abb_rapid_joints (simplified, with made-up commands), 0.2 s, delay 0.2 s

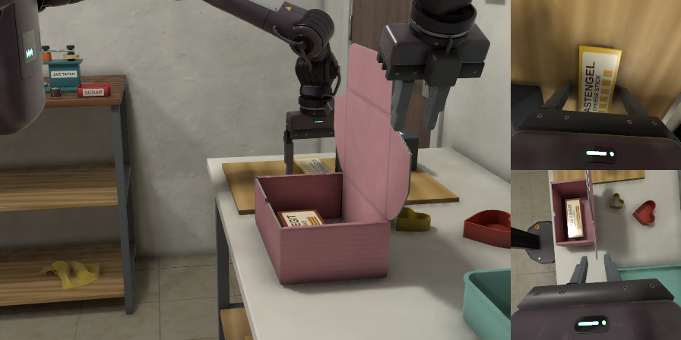R joints 113 31 -115 57 -77 46 -151, 623 -207 248, 0 42 -91, 100 1 0, 30. L joints 98 27 -129 59 -62 23 -141, 615 288 30, 0 0 -100, -100 -7 0, 93. Torso joints 741. Base. Camera 322 -965 429, 13 95 -30, 99 -14 -1
T_ROB_R: MoveAbsJ [113.3,30.9,-115.5,57.4,-77.1,46.0,-151.0], v10, fine, tool0;
T_ROB_R: g_MoveTo 30.2;
T_ROB_L: MoveAbsJ [97.8,27.2,-129.1,58.7,-61.6,23.4,-140.8], v10, fine, tool0;
T_ROB_L: g_MoveTo 93.5;
Set_torso [741.0];
Set_base [0.0,0.0,0.0];

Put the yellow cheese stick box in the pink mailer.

T_ROB_L: MoveAbsJ [97.4,27.2,-129.1,58.6,-61.3,23.2,-140.7], v10, fine, tool0;
T_ROB_L: g_MoveTo 56.4;
Set_base [-0.1,0.0,0.0];
